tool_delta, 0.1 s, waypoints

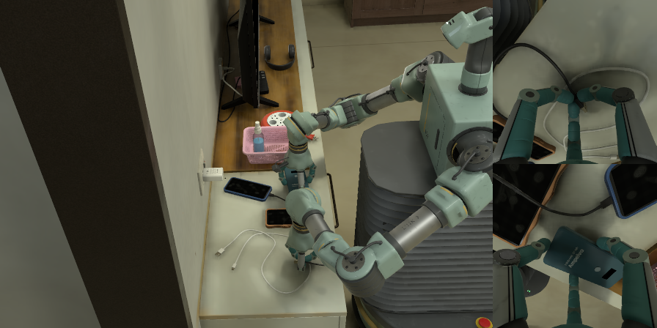R 92 1239 1402, 0 100 0, -9 0 100, 76, tips 0 -49 146, 42 22 148, -37 19 148. L 83 1268 1090, 0 100 0, -20 0 -98, 6, tips 0 13 133, 8 -6 132, -8 -7 132. Base. Camera 1280, -4 63 77, 100 7 0

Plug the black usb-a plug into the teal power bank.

R499500478500500501485t500506499i485494498m517493497 L500500482500499501494t500496498i497503497m503504496 B500500500
